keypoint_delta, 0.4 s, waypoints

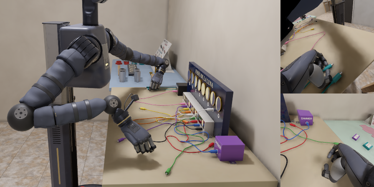R 34 531 978, 24 94 24, 72 0 -70, 10, tips 17 29 107, 18 65 107, 7 43 74, -10 40 66, -21 39 59. L 82 560 1893, -33 94 6, 19 0 98, 3, tips 17 -32 107, 19 -57 109, 6 -44 74, -10 -41 66, -22 -39 59. Base. Camera 558, 1 30 96, 100 -2 0

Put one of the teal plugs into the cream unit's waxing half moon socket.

R500501500497499503503499496t499500500i500500500m500500500r500500500l500500499 L501491500497498496499498504t504476484i505522482m500500496r500500496l501500497 B500500500
